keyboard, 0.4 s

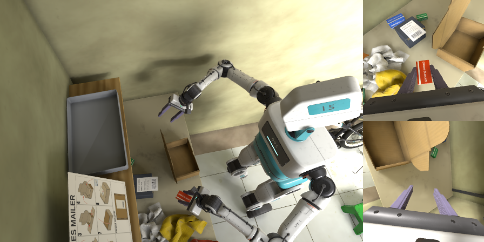R -60 1259 698, -56 82 -12, -83 -55 13, 70. L 37 1359 274, -50 82 27, 48 0 88, 44. Base. Camera 2235, 2 88 47, 100 -2 0

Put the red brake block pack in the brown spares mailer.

L> d38 r36 w50 q13 l1 x3
